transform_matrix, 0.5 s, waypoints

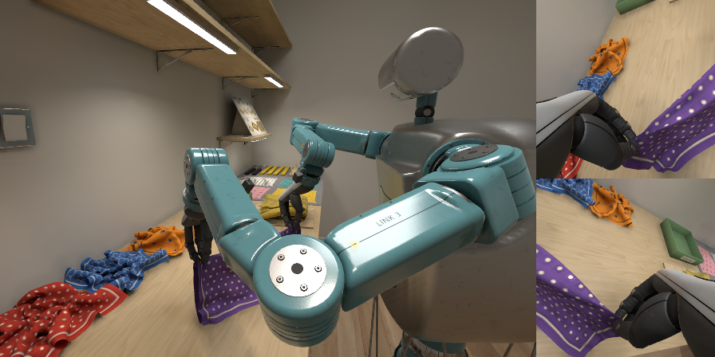R 379 -55 922, -18 14 -97, 77 -60 -23, 0, tips 16 42 122, 21 56 124, 4 56 124. L 555 166 921, -18 14 -97, -77 60 23, 0, tips 16 -43 122, 20 -57 124, 4 -57 124. Base. Camera 313 657 1220, 19 -96 -22, -98 -20 1
right matrix: 0.618 0.766 -0.175 0.379 0.786 -0.602 0.141 -0.055 0.002 -0.225 -0.974 0.922; gripper: 0.000; thumb: 0.016 0.042 0.122; index: 0.021 0.056 0.124; middle: 0.004 0.056 0.124
left matrix: -0.617 -0.767 -0.178 0.555 -0.787 0.601 0.138 0.166 0.002 0.225 -0.974 0.921; gripper: 0.000; thumb: 0.016 -0.043 0.122; index: 0.020 -0.057 0.124; middle: 0.004 -0.057 0.124
base: 0.000 0.000 0.000

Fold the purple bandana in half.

right matrix: 0.617 0.768 -0.169 0.413 0.787 -0.604 0.127 -0.082 -0.004 -0.211 -0.977 0.892; thumb: 0.016 0.048 0.120; index: 0.021 0.050 0.122; middle: 0.004 0.054 0.123
left matrix: -0.623 -0.764 -0.169 0.588 -0.782 0.609 0.135 0.140 0.000 0.216 -0.976 0.891; thumb: 0.016 -0.047 0.120; index: 0.021 -0.052 0.122; middle: 0.004 -0.056 0.123
base: 0.000 -0.001 0.000
